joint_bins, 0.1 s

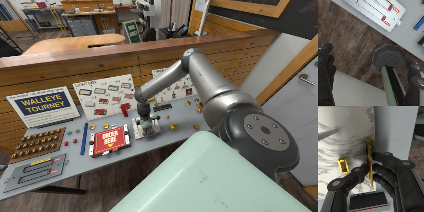R joints 94 39 -127 105 -56 3 -7, 442 -214 55, -13 7 -99, -93 33 15, 1, tips 0 -11 145, 23 9 146, 0 9 146, -23 8 147. L joints 131 51 -140 92 -73 24 -140, 543 420 291, 0 0 -100, 11 -99 0, 126, tips 0 76 145, 23 -74 147, 0 -74 147, -23 -74 147. Torso joints 860. Base. Camera 116 -49 735, 51 -42 -75, -63 -77 0

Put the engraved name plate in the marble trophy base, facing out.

128 128 128 128 128 128 128 7 128 126 128 128 130 128 128 129 128 128 129 128 128 128 128 128 128 128 128 255 128 128 128 128 128 128 128 128 128 128 128 128 128 128 128 128
